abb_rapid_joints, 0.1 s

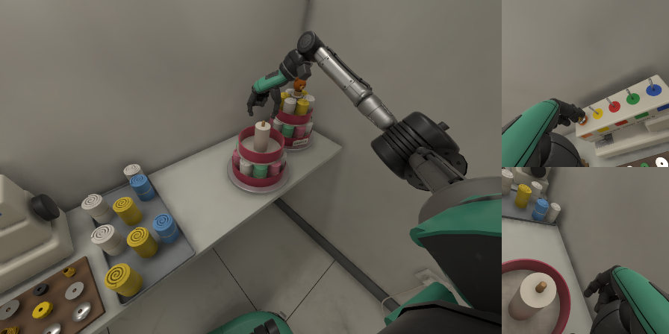R joints 74 46 -44 63 90 -82 -51, 621 -308 193, 2 0 -100, 51 86 1, 36, tips 15 12 124, 15 82 126, 6 43 74, -10 40 66, -21 39 60. L joints 113 105 -71 133 79 -97 54, 352 417 340, 1 0 -100, -86 -51 -1, 96, tips 15 12 123, 21 -106 124, 4 -106 125, -13 -107 122, -28 -104 102. Torso joints 239. Base. Head -24 39. Camera 134 -35 512, 62 -31 -72, -40 -91 5
T_ROB_R: MoveAbsJ [73.7,45.6,-43.8,63.0,90.3,-81.8,-50.9], vmax, fine, tool0;
T_ROB_R: g_MoveTo 36.5;
T_ROB_R: Set_thumb [15.3,11.5,124.2];
T_ROB_R: Set_index [15.1,82.5,125.6];
T_ROB_R: Set_middle [6.1,43.4,74.3];
T_ROB_R: Set_ring [-10.0,40.4,66.3];
T_ROB_R: Set_little [-20.9,38.9,59.8];
T_ROB_L: MoveAbsJ [113.4,105.1,-70.9,133.3,79.1,-96.9,53.8], vmax, fine, tool0;
T_ROB_L: g_MoveTo 96.0;
T_ROB_L: Set_thumb [15.1,12.0,123.1];
T_ROB_L: Set_index [21.1,-105.7,124.2];
T_ROB_L: Set_middle [4.0,-106.2,125.3];
T_ROB_L: Set_ring [-12.5,-106.9,121.6];
T_ROB_L: Set_little [-28.1,-104.4,102.2];
Set_torso [239.4];
Set_base [0.0,0.0,0.0];
Set_head [-23.9,39.0];

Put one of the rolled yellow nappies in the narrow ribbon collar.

T_ROB_R: MoveAbsJ [74.1,42.4,-45.1,68.3,86.3,-79.1,-42.2], vmax, fine, tool0;
T_ROB_R: g_MoveTo 36.1;
T_ROB_R: Set_thumb [15.4,11.5,124.1];
T_ROB_R: Set_index [15.1,82.3,125.6];
T_ROB_R: Set_middle [6.9,43.5,74.4];
T_ROB_R: Set_ring [-10.0,40.4,66.5];
T_ROB_R: Set_little [-20.6,38.9,59.8];
